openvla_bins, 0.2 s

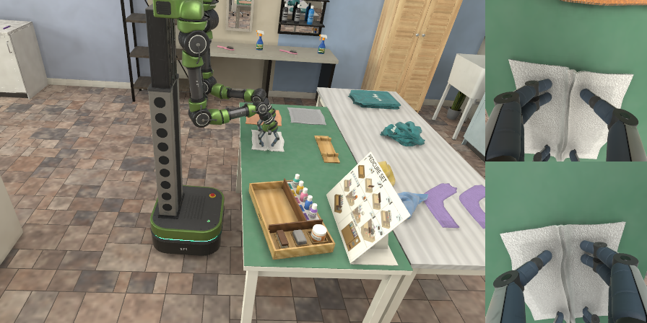R 147 -104 2011, -9 83 55, -100 -8 -4, 43, tips 0 -30 145, 12 29 146, -12 29 146. L 147 -194 2144, -9 83 55, 100 8 4, 42, tips 0 30 145, 12 -29 147, -12 -29 147. Base. Camera 1866, 7 -83 -56

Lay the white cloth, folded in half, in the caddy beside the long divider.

128 127 127 128 128 128 85 128 128 128 128 128 128 128 128 128 128 128 128 128 128 128 86 128 128 128 128 128 128 128 128 128 128 128 128
